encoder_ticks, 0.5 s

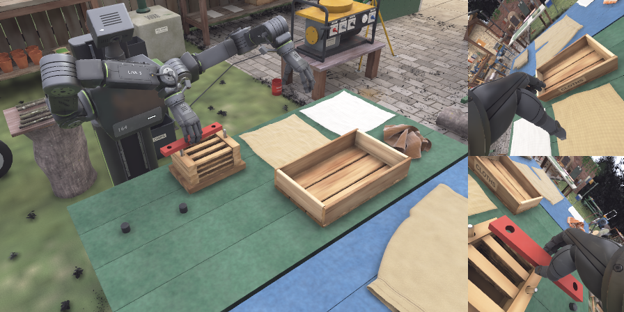R joints 136 9 -107 113 91 -69 99, 415 71 184, 0 0 -100, 100 9 0, 26, tips 12 20 104, 17 59 106, 4 59 106, -10 59 102, -23 53 92. L joints 156 79 -129 99 -93 81 -151, 477 455 250, 0 -1 -100, -98 -21 0, 81, tips 13 10 103, 18 -89 104, 3 -90 105, -11 -90 102, -24 -88 86. Torso joints 580. Base. Camera 1329 -386 858, -67 44 -60, 59 80 -6
3591,2146,828,3338,3082,1261,3178,26,12,20,104,17,59,106,4,59,106,-10,59,102,-23,53,92,3819,2950,580,3180,988,2974,330,81,13,10,103,18,-89,104,3,-90,105,-11,-90,102,-24,-88,86,580,0,0,2048

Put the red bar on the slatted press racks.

3568,2002,869,3266,3105,1182,3322,11,15,55,88,17,37,98,4,46,101,-10,54,101,-23,53,92,3819,2949,580,3181,988,2973,332,81,13,10,103,18,-89,104,3,-90,105,-11,-90,102,-24,-88,86,580,0,0,2048
